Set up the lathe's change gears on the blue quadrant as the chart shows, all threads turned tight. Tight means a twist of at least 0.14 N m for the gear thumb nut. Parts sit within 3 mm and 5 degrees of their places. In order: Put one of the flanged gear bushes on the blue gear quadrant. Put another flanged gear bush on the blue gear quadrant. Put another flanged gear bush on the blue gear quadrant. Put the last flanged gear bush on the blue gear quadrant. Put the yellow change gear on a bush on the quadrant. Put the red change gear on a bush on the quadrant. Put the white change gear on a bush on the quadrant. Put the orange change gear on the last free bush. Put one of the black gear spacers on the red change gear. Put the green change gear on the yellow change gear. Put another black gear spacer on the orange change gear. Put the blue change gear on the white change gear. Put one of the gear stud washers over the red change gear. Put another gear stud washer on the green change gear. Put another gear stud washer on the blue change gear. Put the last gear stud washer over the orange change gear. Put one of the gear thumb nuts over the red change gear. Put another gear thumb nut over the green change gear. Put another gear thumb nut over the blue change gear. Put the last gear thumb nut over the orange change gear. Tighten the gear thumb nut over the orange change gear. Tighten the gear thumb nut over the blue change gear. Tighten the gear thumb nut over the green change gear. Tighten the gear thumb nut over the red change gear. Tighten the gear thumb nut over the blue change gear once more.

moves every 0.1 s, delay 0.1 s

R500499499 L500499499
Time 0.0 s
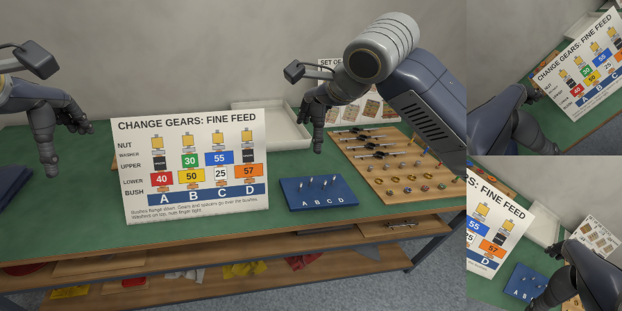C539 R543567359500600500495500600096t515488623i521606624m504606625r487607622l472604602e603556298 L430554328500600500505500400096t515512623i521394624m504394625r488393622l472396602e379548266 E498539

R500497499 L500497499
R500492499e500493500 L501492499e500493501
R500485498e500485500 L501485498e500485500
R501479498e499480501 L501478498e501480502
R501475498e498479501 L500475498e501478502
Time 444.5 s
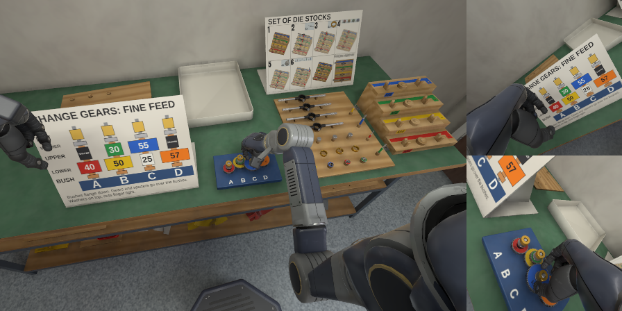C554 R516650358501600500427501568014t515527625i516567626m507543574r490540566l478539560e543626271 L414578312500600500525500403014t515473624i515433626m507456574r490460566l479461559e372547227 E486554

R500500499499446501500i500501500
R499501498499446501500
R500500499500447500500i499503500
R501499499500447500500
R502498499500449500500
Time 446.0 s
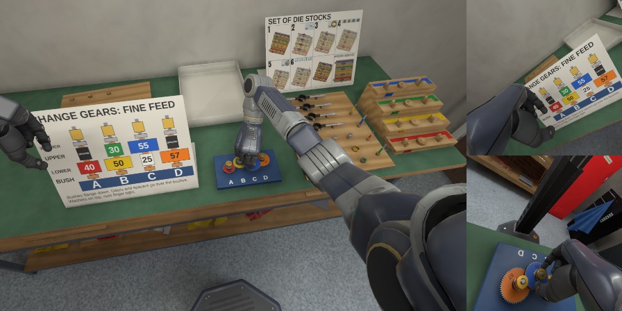C554 R516650358500600500480500402014t515526625i515568625m507543574r490540566l478539560e551597318 L414578312500600500525500403014t515473624i515433626m507456574r490460566l479461559e372547227 E486554

hold
Rt500507499i500495500
hold
Rt500506500i500495500
Rt500499500i500495500
Rt500502499i500497499
Rt501509497i501492497m500500499r500500499l501500498
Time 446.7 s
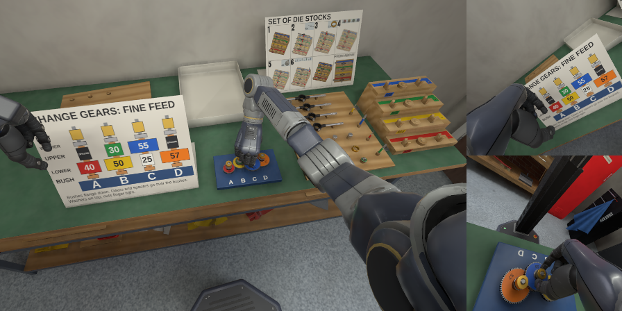C554 R516650358500600500479500402008t515530625i515563626m507543574r490540566l478539560e551597318 L414578312500600500525500403014t515473624i515433626m507456574r490460566l479461559e372547227 E486554

Rt502515495i502487495m500500497r500500497l501500497
Rt502516495i503486495
R501499499500506501500i502487496m500500497r500500497l501500497
R501499499500519501500m500500497r500500497
R501499499500533500500m500500497r500500497l500500498
R501499499500545500500m500500497r500500497l500500498
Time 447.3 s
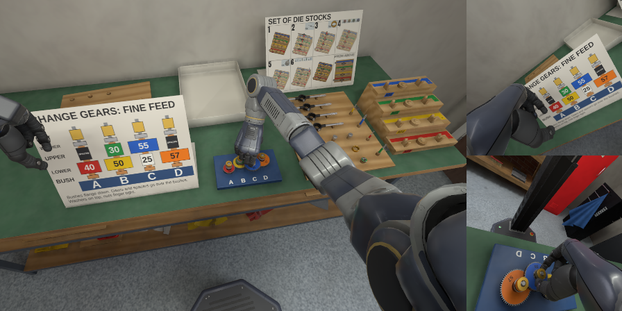C554 R516650358500600500467500406005t515532624i516562625m507544570r490540562l479539556e552599316 L414578312500600500525500403014t515473624i515433626m507456574r490460566l479461559e372547227 E486554

R501499499500552500500t502510497i501491497m500500497l500500498e518529468
R501499498500554500500t502506499i501496499m500500497r500501497l500501498
R501499498500554500500t503508498i501494498m500500497l500501498
R500500499500554500500t503510497i501492498
R500500499500554500500t503512496i501490497m500501498r499501499l500501499
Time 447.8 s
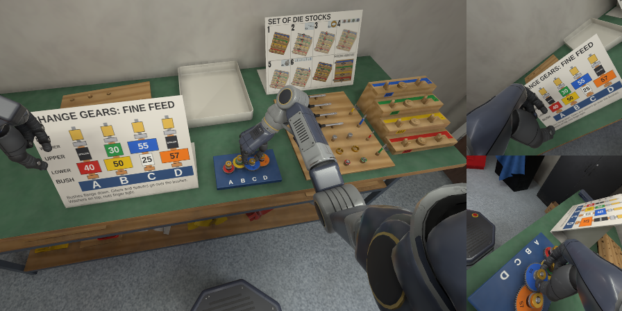C554 R516650358500600500404500471006t514531624i516562625m507544565r491541557l479540552e559615298 L414578311500600500525500403014t515473624i515433626m507456574r490460566l479461559e372547227 E486554

R500500498500554500500t504514496i502489497
R500500498500554500500t504515495i502488496r499501499l500501499
R499500498500553499500i502487496r500502499
R499500498500553499500t504515495
R499500499500552499500
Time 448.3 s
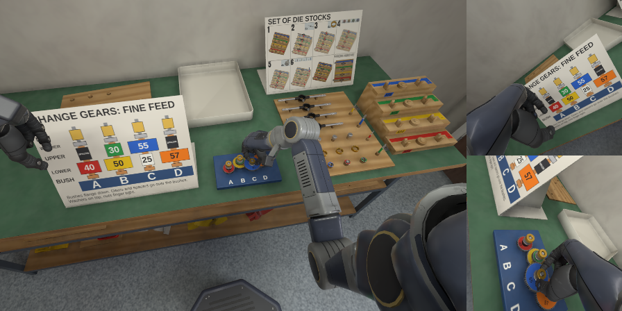C554 R516650358500600500426500567006t514532624i516561625m507545563r490542556l478542551e553626273 L414578312500600500525500403014t515473624i515433626m507456574r490460566l479461559e372547227 E486554

R498500499500551499500e489502485
R498500499501551499500e485501495
R498500499501552499500
R498500499500553499500
R499500500500554499500
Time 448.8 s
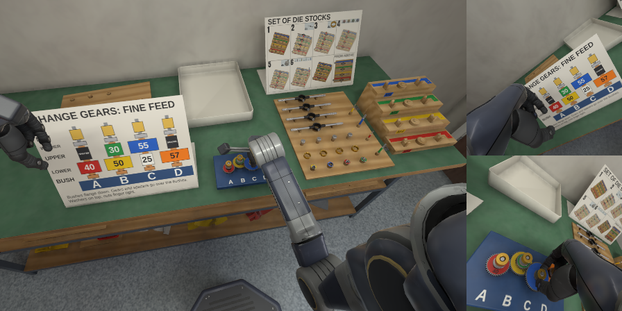C554 R516650358499600500514500599006t513532624i516561625m507545563r490543556l478542551e547627267 L414578312500600500525500403014t515473624i515433626m507456574r490460566l479461559e372547227 E486554

R498500500500554498500t506515496
R498500500499554498500
R499499500499554499500
R499499500499551499500
R499499501500541499500e465480523
